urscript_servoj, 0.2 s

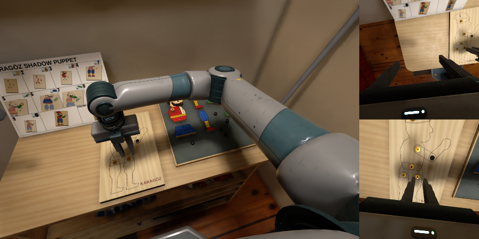R joints 76 7 -85 106 77 -97 98, 479 79 68, 0 0 -100, 0 -100 0, 24. L joints 104 64 -83 107 -78 107 -135, 529 410 295, 0 0 -100, 0 -100 0, 128. Torso joints 630. Base. Head -16 49. Camera 130 -19 602, 63 -18 -75, -28 -96 0
servoj([1.3254, 0.1231, -1.4787, 1.8517, 1.3451, -1.6935, 1.7041]) # right
rq_move(206) # right
servoj([1.8177, 1.1238, -1.4444, 1.8739, -1.3599, 1.8691, -2.3532]) # left
rq_move(0) # left
set_torso([0.630])
set_base([0.000, 0.000, 0.0000])
set_head([-0.2792, 0.8491])

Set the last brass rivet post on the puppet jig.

servoj([1.3361, 0.2212, -1.4745, 1.9255, 1.3651, -1.6887, 1.6817]) # right
servoj([1.8186, 1.1225, -1.4442, 1.8738, -1.3594, 1.8700, -2.3519]) # left
set_base([0.000, 0.000, 0.0002])
